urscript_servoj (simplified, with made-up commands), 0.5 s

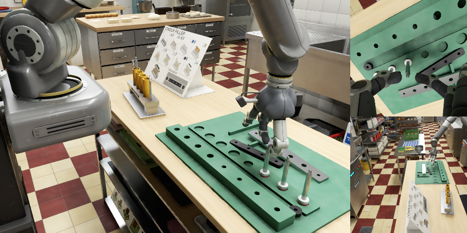R joints 37 41 21 108 -34 42 -75, 551 -180 949, 0 0 -100, 46 89 0, 28, tips 0 -27 158, 30 122 159, 0 24 160, -30 125 157. Torso joints 869. Base. Camera -19 -650 1375, 46 78 -44, 86 -51 0
servoj([0.6471, 0.7131, 0.3663, 1.8783, -0.5997, 0.7290, -1.3038])
rq_move(209)
set_thumb([0.000, -0.027, 0.158])
set_index([0.030, 0.122, 0.159])
set_middle([0.000, 0.024, 0.160])
set_ring([-0.030, 0.125, 0.157])
set_torso([0.869])
set_base([0.000, 0.000, 0.0000])

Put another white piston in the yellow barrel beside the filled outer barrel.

servoj([0.6273, 0.7646, 0.3410, 1.8722, -0.6100, 0.6730, -1.2676])
set_index([0.030, 0.125, 0.156])
set_ring([-0.030, 0.124, 0.156])
set_base([0.000, 0.000, 0.0005])
